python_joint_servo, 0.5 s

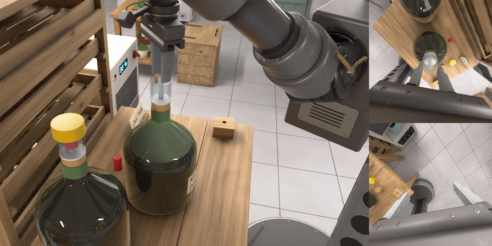R joints 141 32 -132 99 -74 39 146, 513 -318 384, 0 0 -100, 0 -100 0, 110. L joints 156 50 -130 133 -76 38 50, 365 354 368, 0 0 -100, 92 -39 0, 35. Torso joints 649. Base. Camera -75 863 715, 48 -66 -58, -79 -61 5
right.servo_j([2.464, 0.560, -2.297, 1.725, -1.299, 0.689, 2.555])
right.gripper.move(0.110)
left.servo_j([2.722, 0.878, -2.272, 2.314, -1.323, 0.658, 0.869])
left.gripper.move(0.035)
torso.move(0.649)
base.move(0.000, 0.000, 0.000)

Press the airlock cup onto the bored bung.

right.servo_j([2.460, 0.554, -2.299, 1.716, -1.299, 0.692, 2.551])
left.servo_j([2.691, 0.885, -2.301, 2.338, -1.284, 0.603, 0.891])
